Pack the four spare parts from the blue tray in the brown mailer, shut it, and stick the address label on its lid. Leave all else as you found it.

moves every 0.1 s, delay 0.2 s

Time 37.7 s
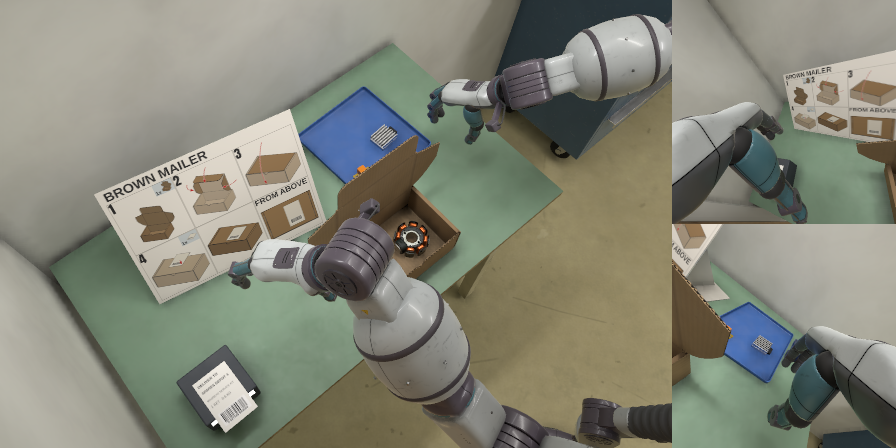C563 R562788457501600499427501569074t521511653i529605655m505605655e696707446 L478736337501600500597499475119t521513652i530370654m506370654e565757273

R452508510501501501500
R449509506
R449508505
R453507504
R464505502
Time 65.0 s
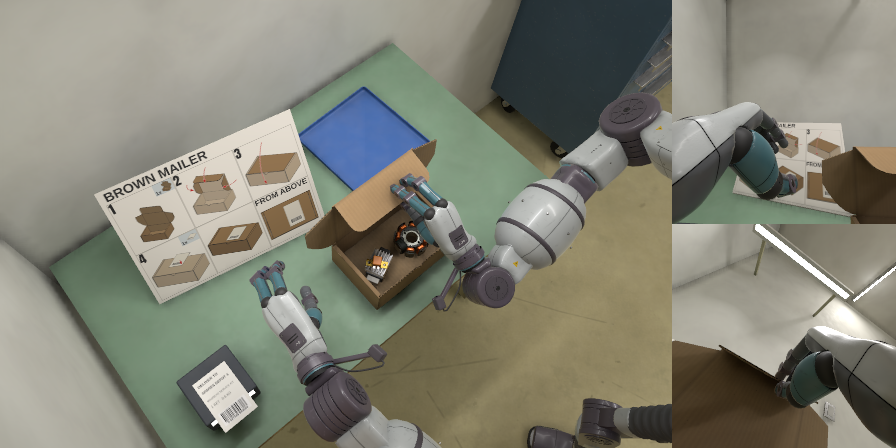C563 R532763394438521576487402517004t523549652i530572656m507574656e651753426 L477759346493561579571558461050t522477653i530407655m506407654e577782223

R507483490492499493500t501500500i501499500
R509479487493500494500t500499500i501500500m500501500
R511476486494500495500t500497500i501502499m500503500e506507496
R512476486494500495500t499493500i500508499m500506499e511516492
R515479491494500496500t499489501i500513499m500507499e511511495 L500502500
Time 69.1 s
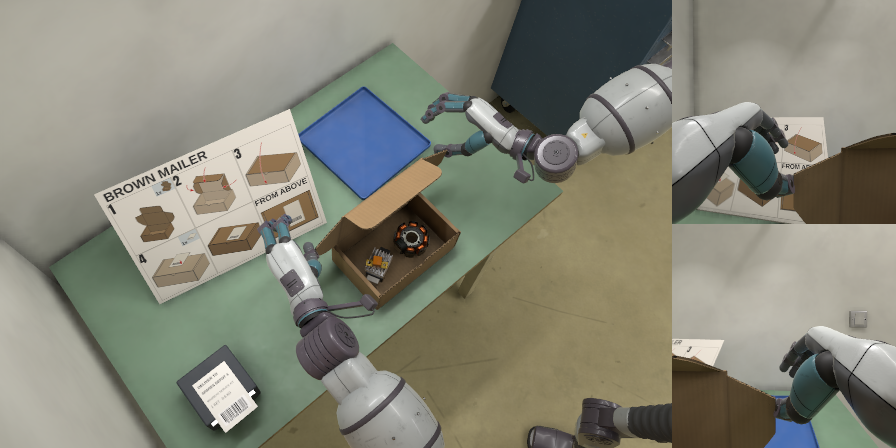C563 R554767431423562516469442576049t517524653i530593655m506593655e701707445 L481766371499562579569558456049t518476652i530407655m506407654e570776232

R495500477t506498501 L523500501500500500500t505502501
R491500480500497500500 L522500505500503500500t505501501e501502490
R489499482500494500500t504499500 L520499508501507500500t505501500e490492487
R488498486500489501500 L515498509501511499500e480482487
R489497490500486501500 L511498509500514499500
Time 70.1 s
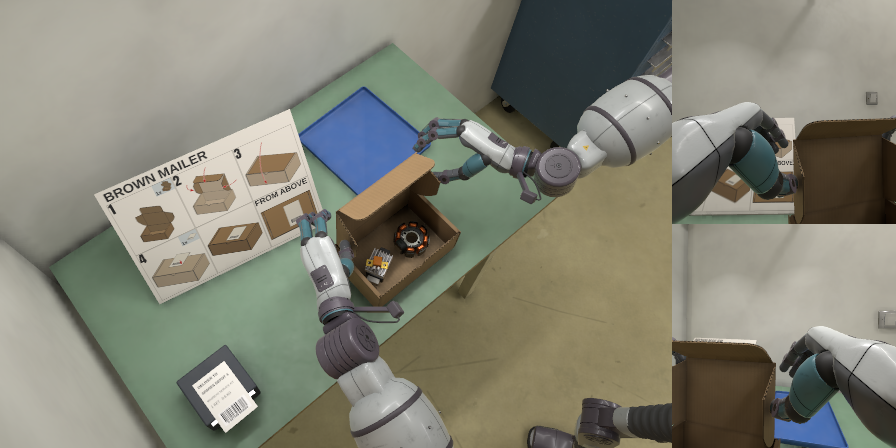C563 R548766416421562501455442568051t522522653i530593655m506593655e699711445 L497765374514562577558558443050t522477653i530407655m506407654e566772226

hold
Rt502501500 Lt501500500
R498500499500498500500 L501500501500502500500
R496499498500495500500 L503500502500505500500
R493498497500490500500t501501500 L504500505500510499500
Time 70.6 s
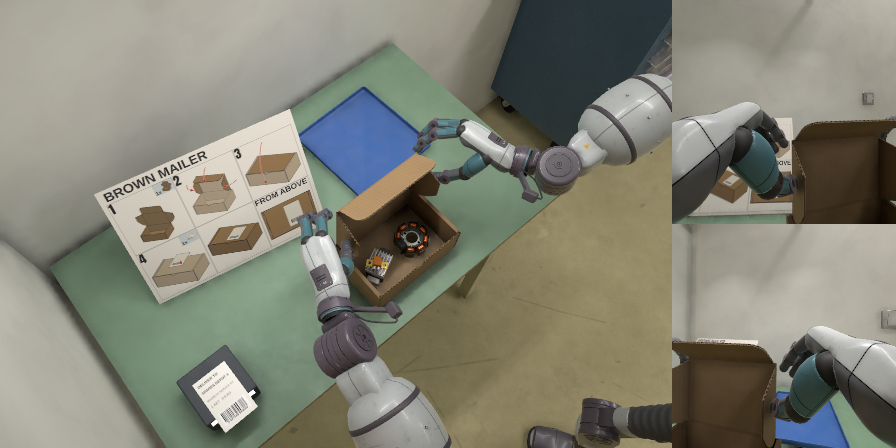C563 R547766415421562500454442567051t522522653i530593655m506593655e699711445 L497765374516562577557558442050t522477653i530407655m506407654e566772226

R492498496499486500500 L506501506500514499500
R495500493499485500500 L508502503500515500500
R499503490499487500500t502502500 L511504499500513500500
R505507488500491500500 L511507493500509500500
R508510487500495500500 L512511490
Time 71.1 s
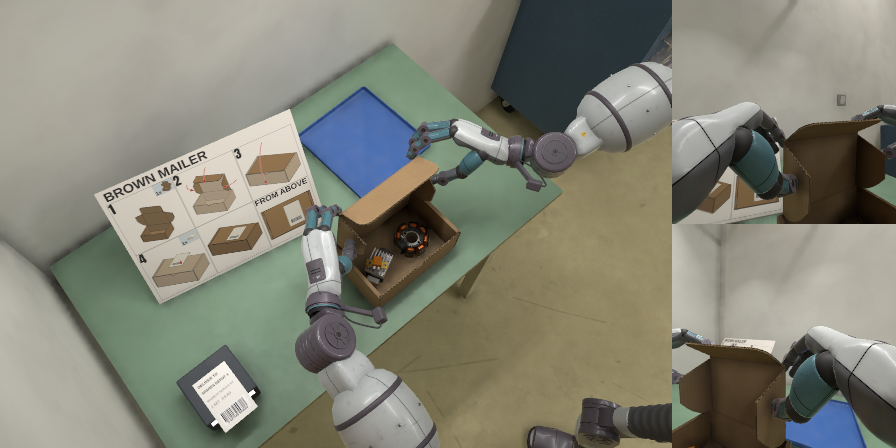C563 R545766411424562481439442555050t521523653i530593655m506593655e701706446 L502766375533562571542558430050t521477653i530406655m506407654e564769233

R510513486 L511514488e507508487
R509515487 L510515488500501499500t501500501e508509486
R509518488t502500500 L509518488e509510488
R508520490 L509520490i500503499
R507520491t501499500 L508520492
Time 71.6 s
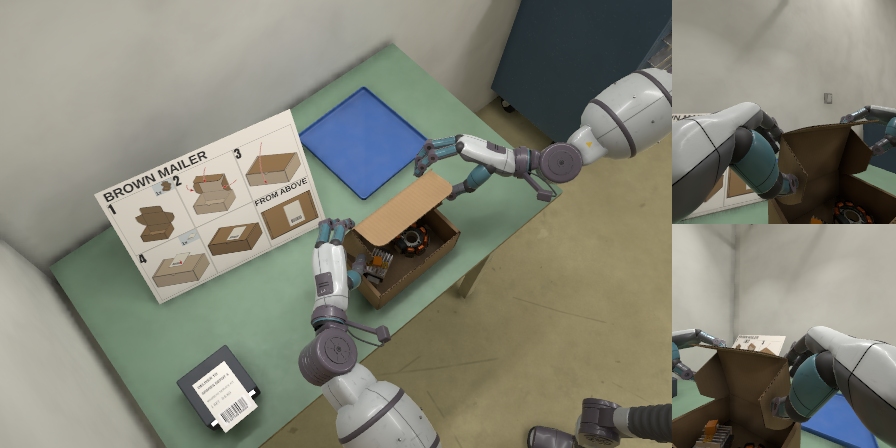C563 R550773405424562479438442553049t522524653i530593655m506593655e701708445 L507773369536562570540558429051t522478654i530405655m506407654e567774228

R506521492 L507521492t501500500
R505519494e498511498 L505520494i500503500
R503515496t500499500e497507499 L503515496t501500499
R501508498e499505499 L502509498
L501505499i500503500
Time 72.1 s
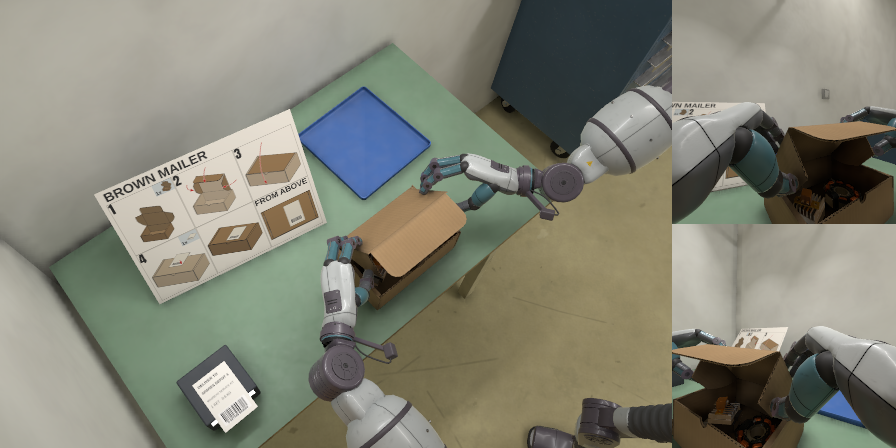C563 R553783401424562479438442553050t522523653i530593655m506593655e701714444 L510783365536561571540558429051t522478653i530406654m506407654e572778225

Rt500499500 Lt500499500
Li500504500
R500499500t501498500i500502500m500501500
R503495503500501498500t501494500i500505500m500505500
R507488506501501494500t501490500i500508500m500508500
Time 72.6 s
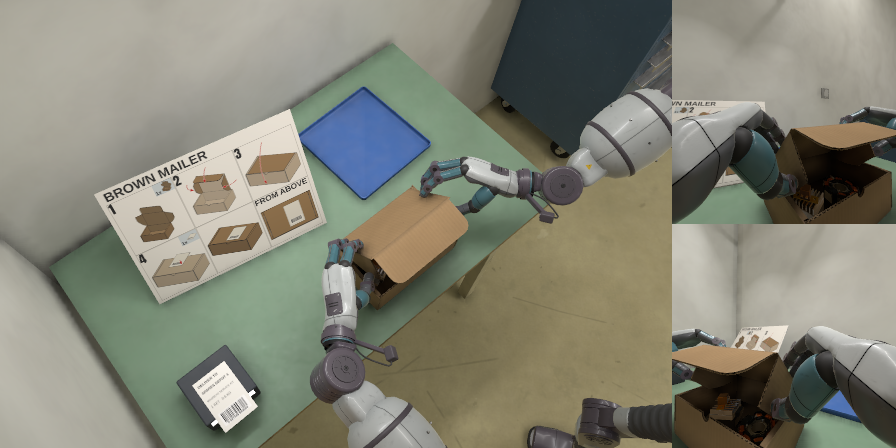C563 R553783401424562479438442553052t521522653i530594655m506594655e701714444 L510783365536561570540558429051t521478653i530407655m506407654e573779225

R510477508502502489500t501486500i500510500m500510500 Li499503500
R511471508502504485500t501485499i500510500m500510499
R507471501503505484500t500493500
R501474493503504484500t499500500 Lt501498500
R497475488503504484500m500501500 Li500503499
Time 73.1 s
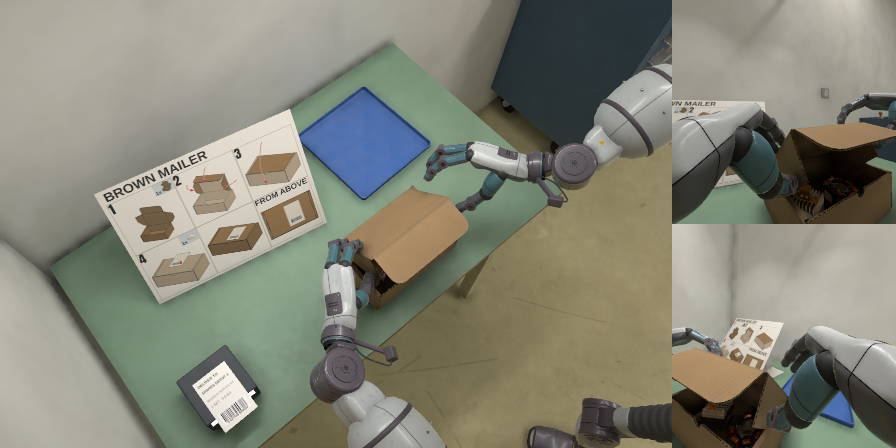C563 R558773404437576485430454555083t522504653i530607655m506607654e703697446 L510783365536561570540558429051t521478653i530407655m506407654e573778225

R496475487503504483500t500503500
R494476485503504482500
R491478483503505481500
R486484479502504482500e454553496
R480494475502503484500e440558491 Lt502499500
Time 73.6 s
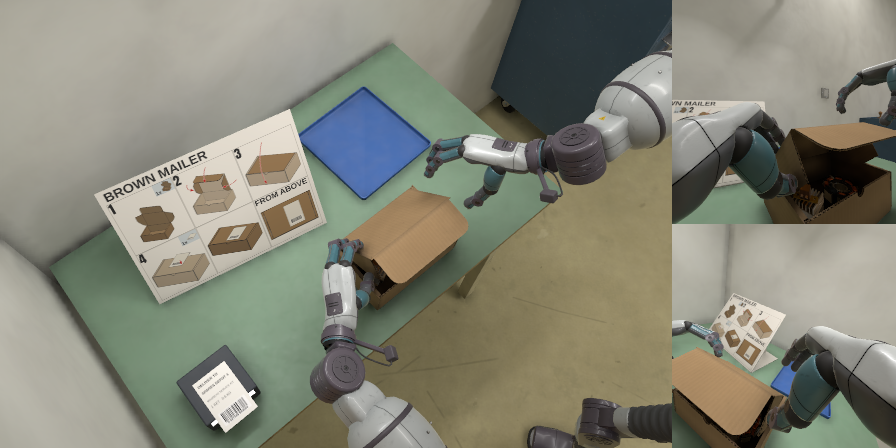C563 R556760396466594493423477559080t521507653i530608655m506608654e695706446 L510783365536561570540558429050t521477653i530407654m506407655e573779225

R475501472503503486500e430557485
R472505469503504486500
R468505468503504486500
R470507469503504486500
R477505475503503489500 Lt501499500
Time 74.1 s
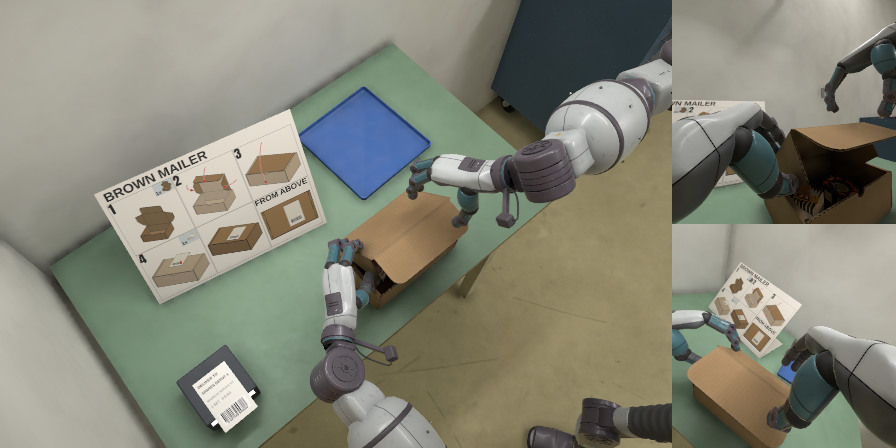C563 R545760382489599497422493563080t521507653i530608655m506608654e660734438 L510783365536561570540558429050t522477653i530407654m506407654e573779225

R485503484502502493500
hold
R499501499 Lt500499500
Li499503500
hold
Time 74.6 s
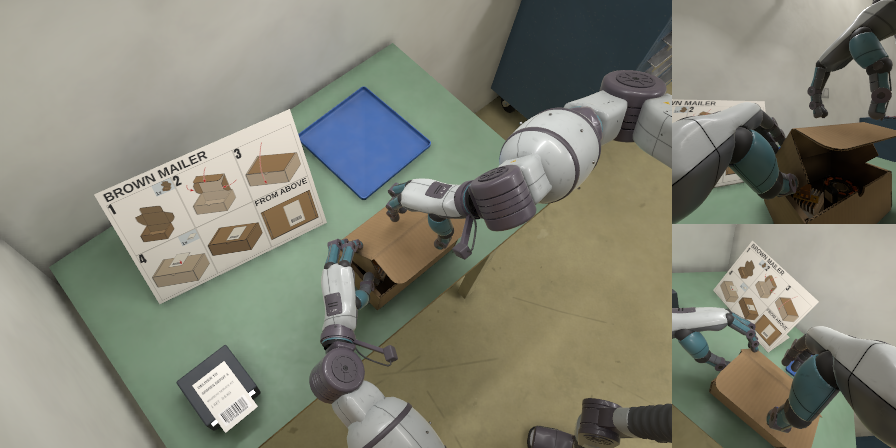C563 R539762375501600500424500565080t521507653i530608655m506608654e643739431 L510783365536561570540558429050t522477653i530407654m506407655e573779225

hold
Li500503500m500501500
R500501501
hold
hold
hold
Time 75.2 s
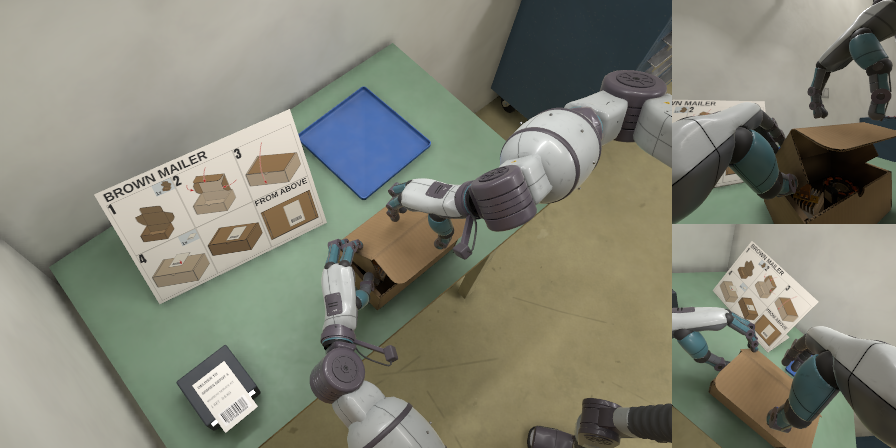C563 R539762375500600500424500565080t521507653i530608655m506608654e643740431 L510783365536561570540558429050t521477653i529407655m506407655e573779225

R500506500 Lt501502500i501500500m500498500
R502512500e505501501 Lt500505500i501497500m500495500
R502520499e507504501 Lt500506500i500496500m500494500
R502523499e507506499 L500500500500500501500t501506500i500496500m500497500
R499524501
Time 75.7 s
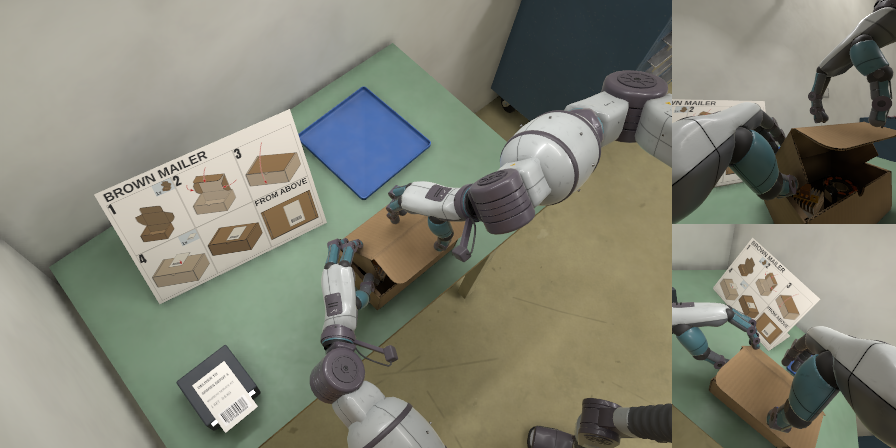C563 R539768375501600500424500565080t521508653i530608655m506608654e645740431 L510783365536561570540558429059t521482653i530403655m506402655e573779225

R495519506 L500499500500499500500
R493517510499500499500 L498496496499498501500
R490515513498500498500 L494492489497496503500
R489514513497500497500i499499500 L488485478494493505500t501499500
R490515512497500497500t499503500 L483484468492491507500
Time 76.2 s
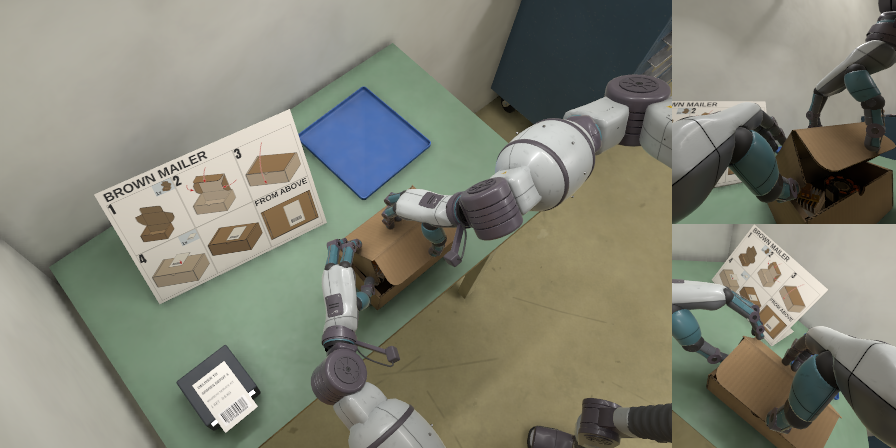C563 R536776378502600499424502565083t522505653i530609654m506608654e647743430 L509782363532564570541557429063t521485653i530402655m506401655e572778221

R493515508t499505501 L478487460492491507500t500498500e490483457
R496516505501500501500 L475493457493491507500e493484459
R499518501504500504500t500506501 L473498456494492507500e496486462
R502519499506500506500t500504500i501498500 L472500455494493506500t499499500
R503517497504500505500t500506500i501496500m500497500 L472500455493492506500
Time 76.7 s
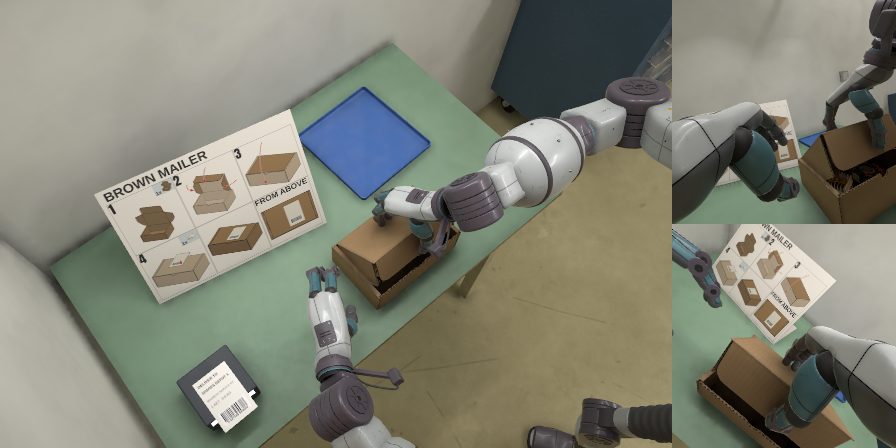C563 R533783382501600499424502565084t521505653i529609654m506609654e648745430 L496777342512576564545553429061t522483653i530402655m506401655e568770200

R503517497502500502500t500507500 L471500455493492506500
R504514495498500497500 L472500456493493506500
R505512493495500494500i500496501 L471501456493492506500
R506509492494500492500e496499500 L470500456493492507500
R507509491493499491500t500508501i500493501 L471500455493492507500
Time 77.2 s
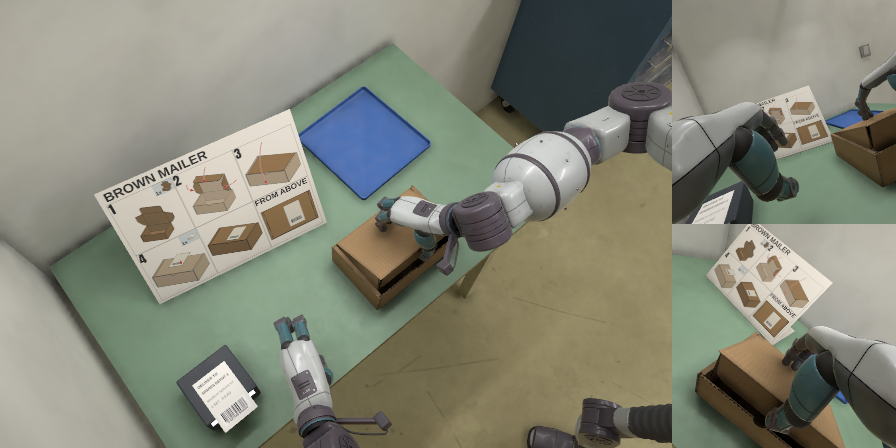C563 R535788380497600502425497566086t522505653i529611654m506613654e651747429 L479777315492584554550550429060t521482653i530402655m506401655e568763184

R507510491493499492500t500510500i500490500 L472499455493492506500
R506512492494499493500t500511500m501489500 L473500455493492506500
R504511495t500508500i500492500 L473500457494493506500
R503509497t499495500i501503501m500501501 L474499460494493506500
R503509497t499493500 L481501470495495505500
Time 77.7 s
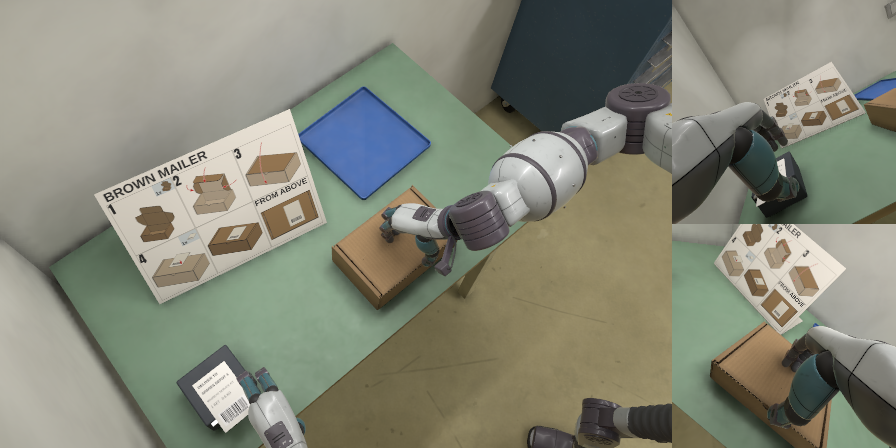C563 R538791377504600496424506565070t522515653i529606654m506605654e650748429 L465777292477588543554548431060t521482653i530402655m506401655e570758172

Ri501503500m500503500 L488502482497496503500
Ri502502500 L493502492
hold
Rm499501501
hold
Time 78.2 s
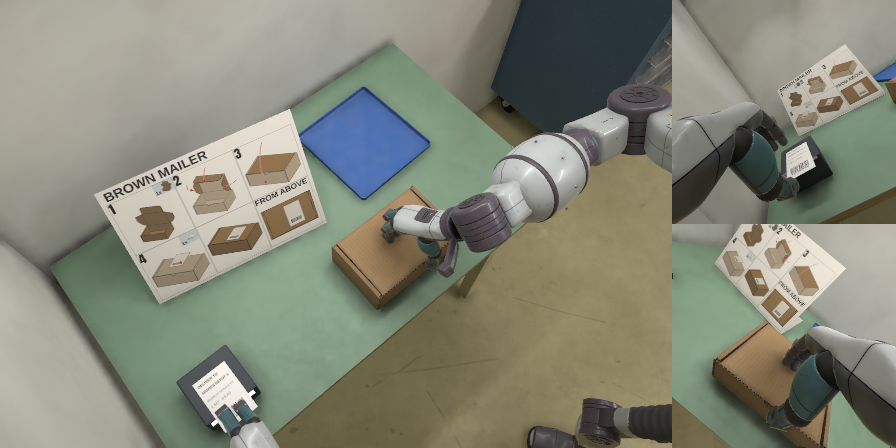C563 R538791376504600496424505565080t521508653i529609654m506608654e650748429 L459777283471588537556547432060t521482653i530402655m506401655e571756169

Ri502501500
R500509499
L497501501
L497501502
hold
Ri501500501
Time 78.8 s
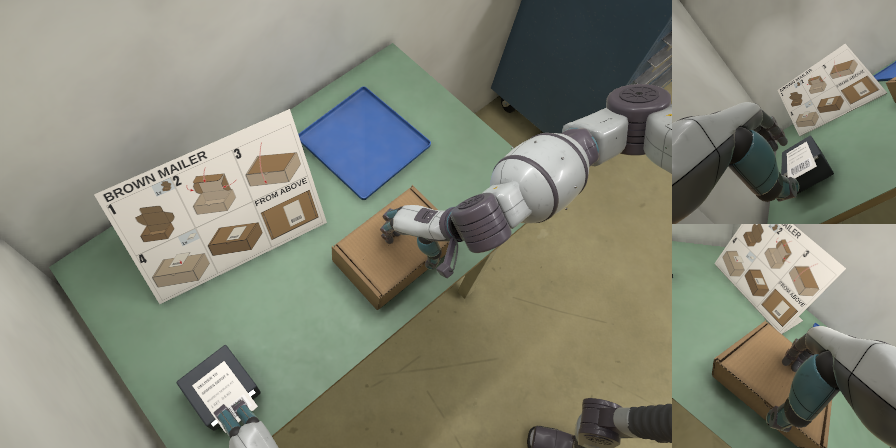C563 R538791376504600496424505565080t521508653i530609654m506608654e650748429 L459777283470588537556547432060t521482653i530402655m506401655e571756169

Rm500502502
hold
R500505500i501499500 L498503501500500501500t500497500i500504500m500504500
R500499500 L499506501502500502500t500493500i500507500m500507500
R501492501 L499510500506500505500t500490500i500510500m500510500
R502483503498498498500i499500500 L500514499510500508500t500489500i500511500m500511500e514510494
R503480508499495499500m500500499 L501517499512500509500t500490500i500511500m500511500e516512495
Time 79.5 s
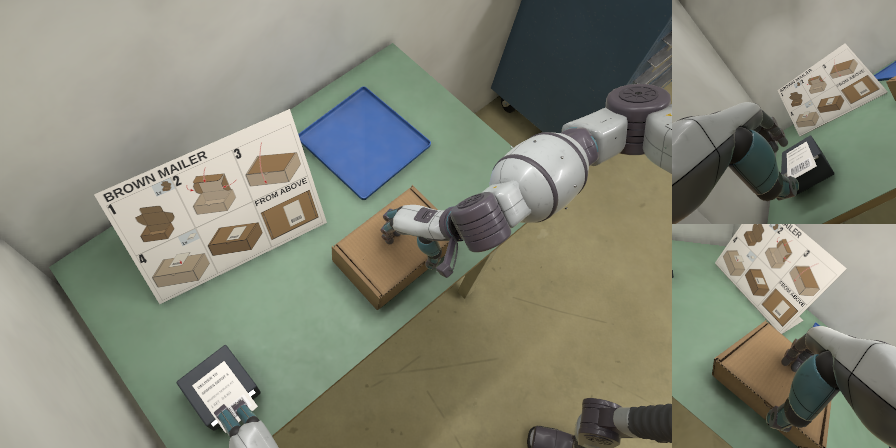C563 R538790376505600496424507565080t521508653i531608655m506609655e649747429 L458779283469587539555550433051t521478653i530407655m506407655e573758169

R505486513500492500500m500499499 L501517499512500509500t500491500i500506500m500505500e517516500
R507492517500490501500m500499499 L501518499511499509500t500497500i500505500m500505500e521528511
R508494521500488501500 L499518500510499509500t500497500e529545528
R510495524500487501500 L499521501511499509500t500498499i500504499m500502499e536558546
R510496526500486502500 L500522500512499509500t500500499i500501500m500501500
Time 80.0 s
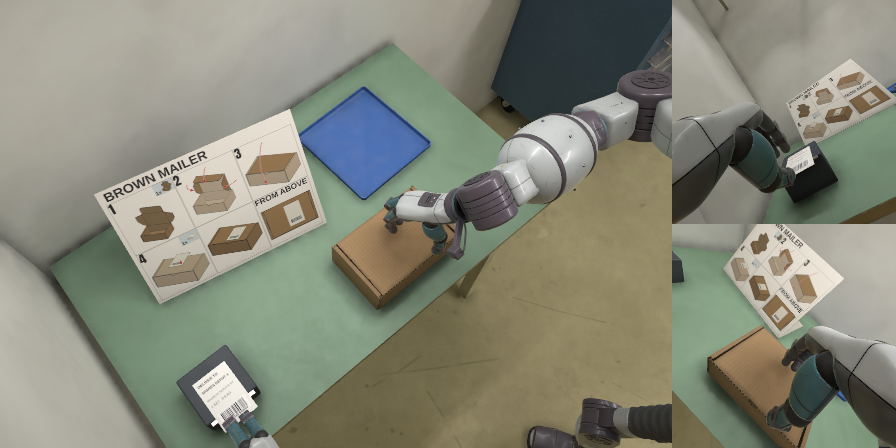C563 R541782382506600496416507555080t521508653i530608655m506609655e657739435 L458786284456571555545570445026t521466653i530420655m506419655e584771173

R511494529500484502500 L499522500512499510500t500499500i500499500m500499500
R512493531500482502500 L499521501511499510500i500499500m500500501
R512494532500482503500 L499518503508499507500m500501500
R512494531500483503500 L498511503505499504500m500501500
R512494530500483502500 L498505502
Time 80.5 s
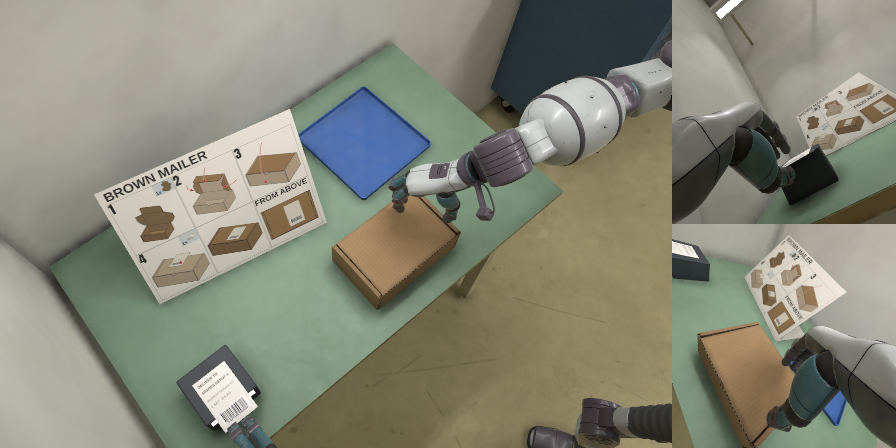C563 R546779397504600499404504528080t521508653i530608655m506608655e675724443 L457795284445550567532587461023t521464653i530421655m506420655e599794202

R510494526500485502500 L500503501
R507496519500489502500
R504499512500494501500
R502500505
hold
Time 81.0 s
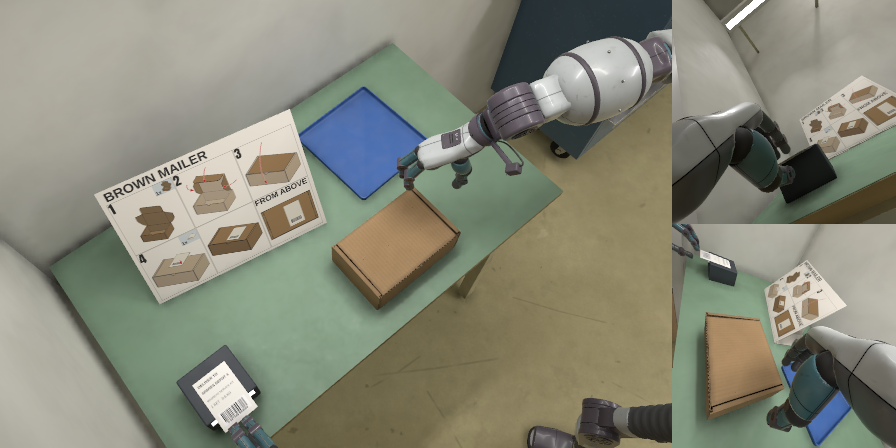C563 R551776410500600500400500501080t521508653i530608655m506608655e687712446 L457797285444547568530588464022t522464653i530421654m506421655e600794206

hold
hold
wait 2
L502500500
hold
R501501499
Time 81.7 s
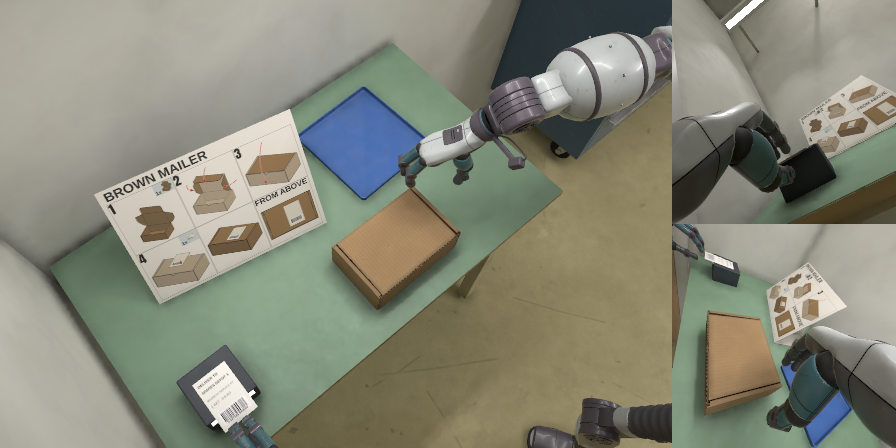C563 R551776411500600500400500501080t521508653i530608655m506608655e687712446 L457797285444547568530588464022t522464653i530421654m506421655e600795205

hold
hold
L498499503
L497497506500501500500
L495497509
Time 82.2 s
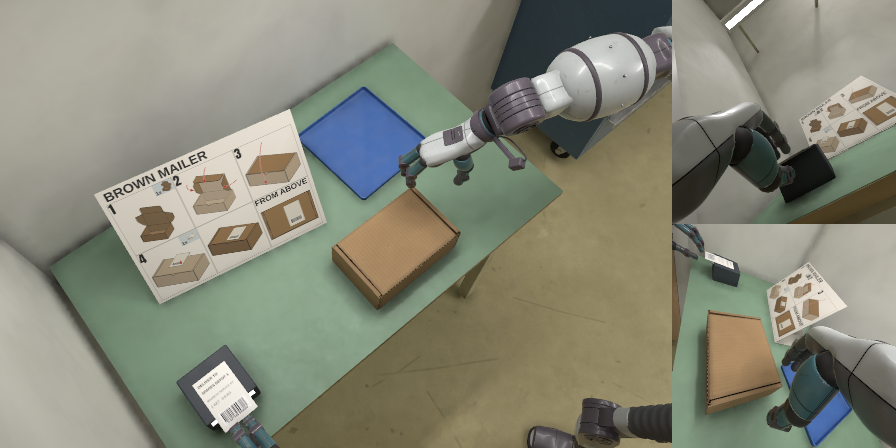C563 R552777410500600500400500501080t521508653i530608655m506608655e687712446 L457797286444547568530588464022t522464653i530421654m506421655e600795206

L493500509
L492501509
L493500508
hold
R500500500 L499500501
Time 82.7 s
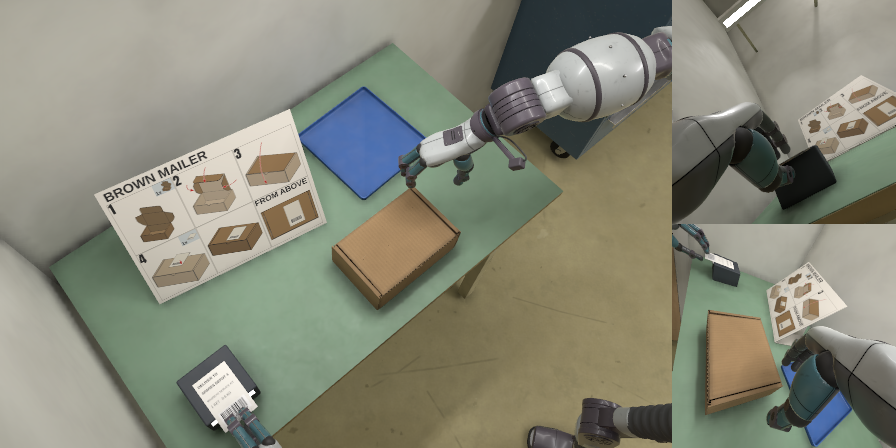C563 R552777410500600500400500501080t521508653i530608655m506608655e687712446 L454796290444547569530588464022t522464653i530421654m506421655e596793210

hold
hold
Lt500499500i500501500m500502500
L500501500t500495500i500504500m500506500
Li500504500
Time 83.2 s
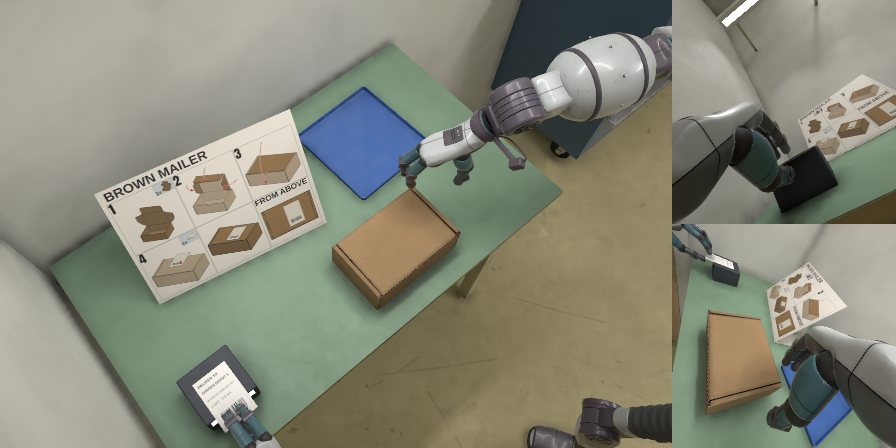C563 R552777410500600500400500501080t521508653i530608655m506608655e687712446 L453796291444547569530588464022t522463653i530421654m506421655e595793210

Lt500496500i500505500m500506500
Lt500496500i500505500m500506500
Lt500496500i500505500m500506500
Lt500496500i500505500m500506499
Lt500496500i500505500m500502499
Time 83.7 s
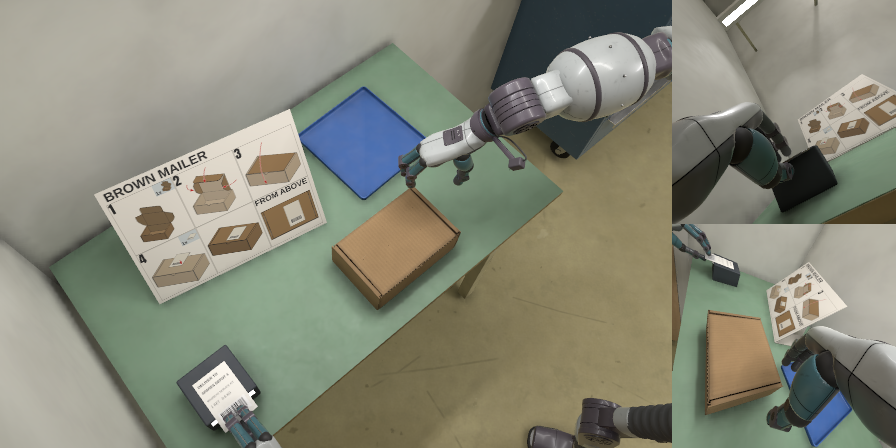C563 R552777410500600500400500501080t521508653i530608655m506608655e687712446 L453796291444547569530588464008t522457653i530428655m506430655e595793210

Lt499496500i500505500
Lt499495500i500504500
Lt500497499i500502499m500502499
Lt501492497i499505497m500504498
Lt501488495i499509496m501506498
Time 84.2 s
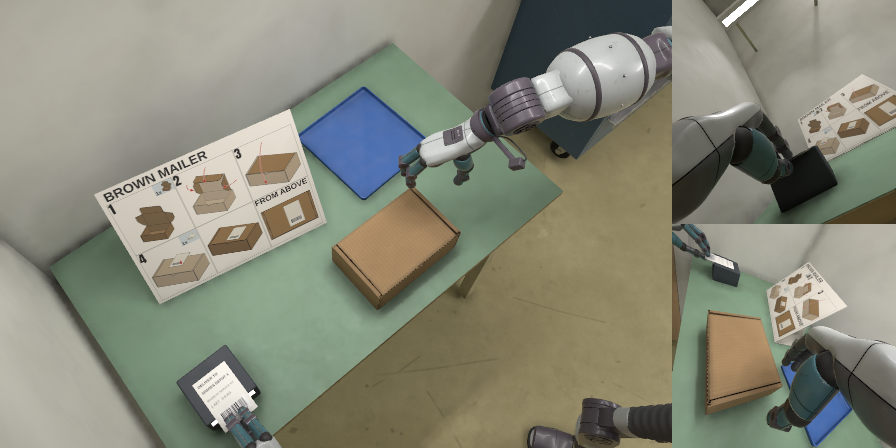C563 R552777410500600500400500501080t521508653i530608655m506608655e687712446 L453796291444547569530588464000t521453654i530433655m506432655e596793210

Lt501487495
hold
hold
L500496500e498498493
L499491501
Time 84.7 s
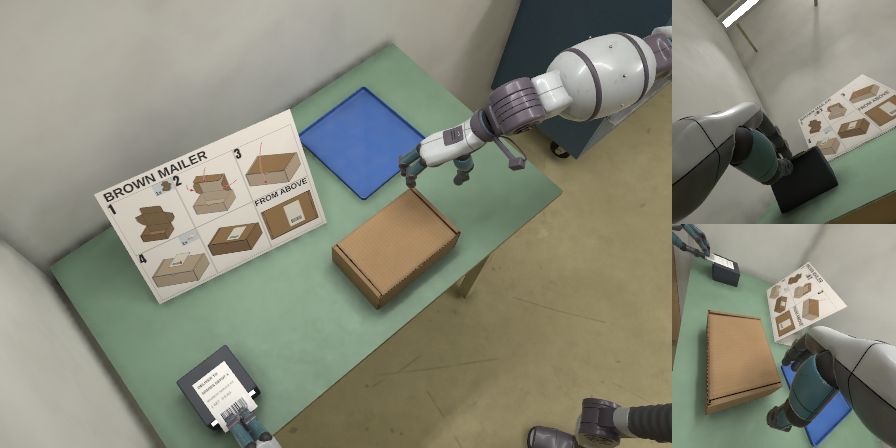C563 R552777410500600500400500501080t521508653i530608655m506608655e687712446 L453796291444546569529589464000t522452653i530434654m506433655e596793210

L499487501
L499485501
L499480501
L500476501
L500472501
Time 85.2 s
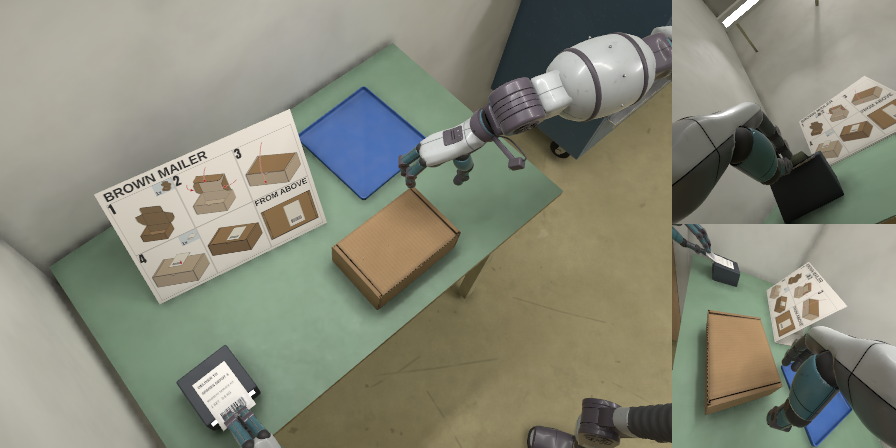C563 R552777411500600500400500501080t521508653i530608655m506608655e687712446 L453789291444547569530588464000t522450652i530435654m506434654e594791206

L499470501e490490482
L498470501e489488481
L499473501
L502481499
L504490496
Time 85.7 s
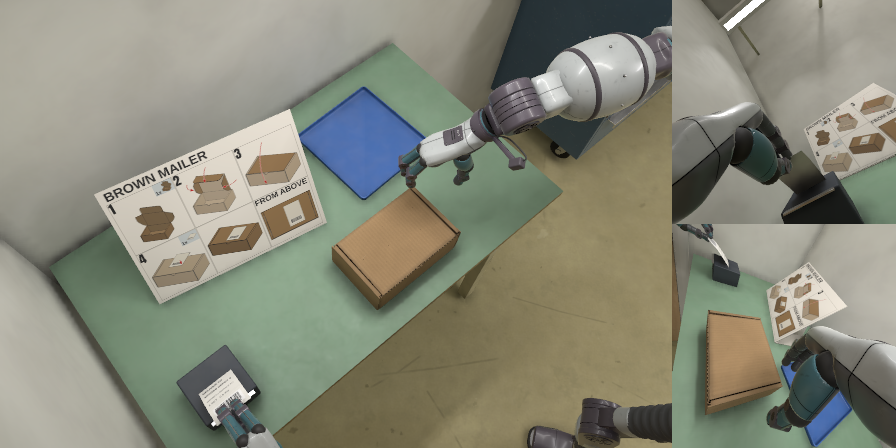C563 R552777410500600500400500501080t521508653i530608655m506608655e687712446 L452775292444547568530588463000t522450652i530435654m506434654e589786197

L504497496
hold
hold
hold
hold
